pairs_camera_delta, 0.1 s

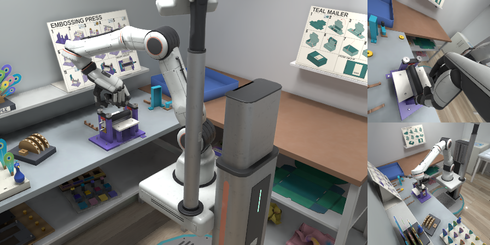R -308 -61 1698, -3 88 48, 100 4 -1, 21, tips 23 37 154, 24 96 156, 9 61 105, -14 57 93, -30 56 84. Base. Camera 889, 2 -89 -46

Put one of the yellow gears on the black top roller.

position x=+14 y=-33 z=+38 rotation rx=+2.1 ry=-5.5 rz=-3.0 grip=+5 thumb thumb_x=+0 thumb_y=-3 thumb_z=+0 index index_x=-1 index_y=+2 index_z=+0 middle middle_x=+0 middle_y=+0 middle_z=+0 ring ring_x=+0 ring_y=+0 ring_z=+0 little little_x=+0 little_y=+0 little_z=+0 | base forward=+0 left=+0 turn_left=+0.0
